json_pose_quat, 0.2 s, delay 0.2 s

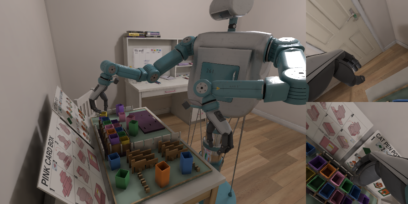R 595 -387 208, -23 8 -97, 91 -33 -24, 14, tips 15 32 124, 24 62 125, 6 61 126. L 456 173 194, 0 0 -100, -23 -97 0, 25, tips 15 -27 124, 24 -67 125, 7 -67 125. Base. Camera 978 347 564, -67 -64 -37, -69 72 2
{"right": {"position": [0.595, -0.387, 0.208], "rotation": [0.098, -0.813, -0.570, 0.071], "gripper": 0.014, "thumb": [0.015, 0.032, 0.124], "index": [0.024, 0.062, 0.125], "middle": [0.006, 0.061, 0.126]}, "left": {"position": [0.456, 0.173, 0.194], "rotation": [0.002, 0.993, -0.115, 0.001], "gripper": 0.025, "thumb": [0.015, -0.027, 0.124], "index": [0.024, -0.067, 0.125], "middle": [0.007, -0.067, 0.125]}, "base": [0.000, 0.000, 0.000]}

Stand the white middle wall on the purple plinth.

{"right": {"position": [0.595, -0.387, 0.169], "index": [0.024, 0.061, 0.125], "middle": [0.006, 0.061, 0.125]}, "left": {"position": [0.456, 0.173, 0.155], "rotation": [0.002, 0.993, -0.114, 0.000]}}
